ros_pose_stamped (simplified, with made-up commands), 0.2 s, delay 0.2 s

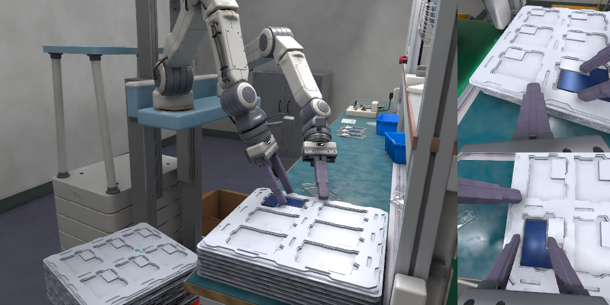R 735 -340 827, 46 14 -88, 12 -99 -10, 47. L 810 -288 826, 36 -67 -64, -88 -47 -1, 0. Camera 1024 -1075 1153, -50 82 -28, 85 52 2
right_pose: {position: {x: 0.7355, y: -0.3402, z: 0.8275}, orientation: {x: -0.968, y: -0.044, z: -0.239, w: 0.063}}
right_gripper: {position: 0.0470}
left_pose: {position: {x: 0.8099, y: -0.2880, z: 0.8262}, orientation: {x: 0.777, y: -0.467, z: 0.363, w: 0.215}}
left_gripper: {position: 0.0000}

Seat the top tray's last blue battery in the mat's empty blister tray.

right_pose: {position: {x: 0.7396, y: -0.3395, z: 0.8249}, orientation: {x: -0.968, y: -0.045, z: -0.239, w: 0.064}}
left_pose: {position: {x: 0.8073, y: -0.2855, z: 0.8143}, orientation: {x: 0.782, y: -0.469, z: 0.353, w: 0.210}}
